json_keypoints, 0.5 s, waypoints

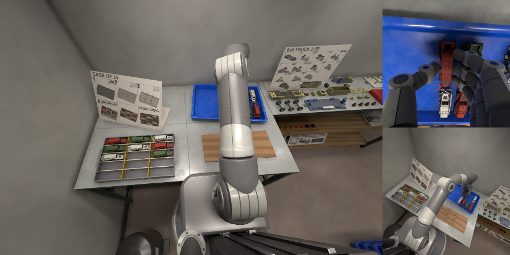R 745 -183 53, -1 -3 -100, -13 -99 3, 22, tips 0 -25 176, 30 20 179, 0 21 178, -30 21 178. Base. Head -5 57. Camera 10 151 770, 54 -4 -84, -8 -100 0
{"arm": {"points": [745.9, -179.3, 173.0, 747.7, -162.5, 52.4, 742.4, -204.1, 53.8], "thumb": [0.0, -24.7, 175.9], "index": [30.3, 20.1, 178.5], "middle": [0.0, 20.6, 178.1], "ring": [-30.3, 20.6, 178.4]}, "base": [0.0, 0.0, 0.000], "head": [-0.081, 1.001]}

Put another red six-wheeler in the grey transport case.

{"arm": {"points": [746.1, -179.2, 206.2, 746.9, -170.3, 85.8, 743.6, -196.2, 86.7], "thumb": [0.0, -4.5, 168.1], "index": [30.3, 9.5, 174.6], "middle": [0.0, 10.5, 174.1], "ring": [-30.3, 9.9, 174.5]}}
